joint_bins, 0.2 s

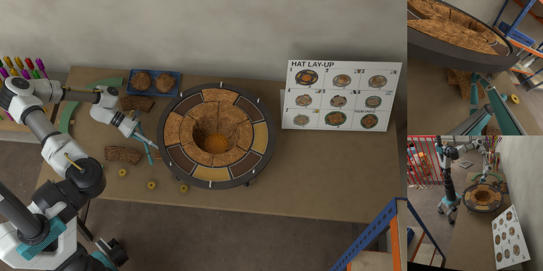R joints 100 -1 129 113 6 42 35, 110 -541 41, -86 -31 -40, -31 95 -7, 48, tips 0 79 173, -2 8 213, 0 -4 212. Torso joints 308. Base. Camera -634 -74 1748, 35 -32 -88, -70 -71 -2

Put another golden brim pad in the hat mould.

125 134 128 130 126 119 129 65 128 128 128 128 128 128 128 128 128 130 128 128 128
